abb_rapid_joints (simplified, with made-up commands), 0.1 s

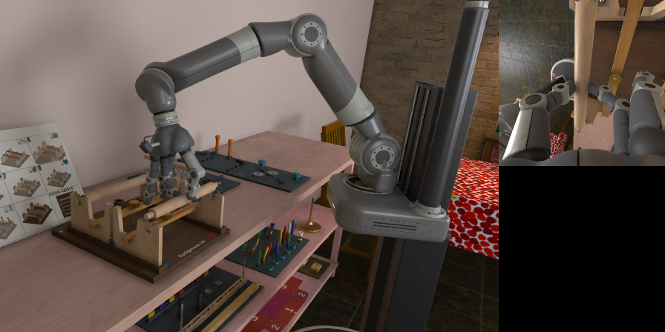R joints -9 34 11 83 -20 93 15, 567 213 160, -31 14 -94, 84 -42 -33, 18, tips 0 -22 175, 30 103 174, 0 19 177, -30 99 175. Torso joints 720. Base. Camera 374 1137 543, 4 -95 -30, -99 -6 9
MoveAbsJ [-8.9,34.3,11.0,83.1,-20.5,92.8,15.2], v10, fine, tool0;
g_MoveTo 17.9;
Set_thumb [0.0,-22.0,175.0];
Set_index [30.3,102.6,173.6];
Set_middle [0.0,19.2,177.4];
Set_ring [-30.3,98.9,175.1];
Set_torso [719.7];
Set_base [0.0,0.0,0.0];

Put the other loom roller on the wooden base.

MoveAbsJ [-9.0,34.5,10.9,83.1,-20.4,92.5,15.2], v10, fine, tool0;
g_MoveTo 3.0;
Set_thumb [0.0,4.1,162.6];
Set_index [30.3,107.8,170.1];
Set_middle [0.0,-22.9,154.3];
Set_ring [-30.3,98.8,175.2];
